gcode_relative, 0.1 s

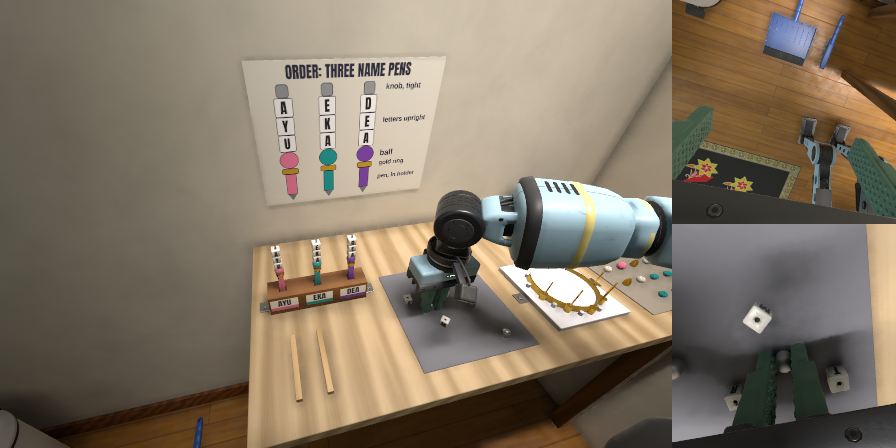R 486 -314 19, -1 0 -100, 9 100 0, 13. L 489 381 245, 0 0 -100, 0 -100 0, 110. Base. Head -18 36. Camera 222 -27 465, 77 -25 -59, -31 -95 0

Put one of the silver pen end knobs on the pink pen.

T1 G91 G1 X3.0 Y7.3 Z14.6 A0.1 B0.0 C1.9 S7.3
